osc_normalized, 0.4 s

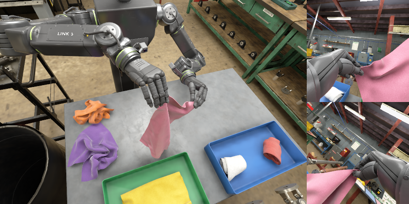R 620 -34 1256, 64 27 -72, 67 28 69, 0, tips 13 35 104, 18 43 106, 2 38 105, -11 39 102, -24 40 91. L 587 120 1121, 80 -51 -31, -59 -58 -57, 0, tips 12 -32 106, 17 -44 106, 3 -42 107, -11 -38 102, -23 -40 92. Base. Camera 802 -150 1563, -50 24 -83, 33 94 8

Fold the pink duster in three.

[0.047, -0.062, -0.050, 0.005, -0.021, 0.014, 1.00, 0.000, 0.000, 0.000, 0.000, 0.000, 0.000, 0.000, 0.000, 0.000, 0.000, 0.000, 0.000, 0.000, 0.000, 0.000, 0.092, 0.089, 0.164, 0.405, 0.001, -0.154, 1.00, 0.000, 0.000, 0.000, 0.000, 0.000, 0.000, 0.000, 0.000, 0.000, 0.000, 0.000, 0.000, 0.000, 0.000, 0.000, 0.000, 0.000, 0.000]
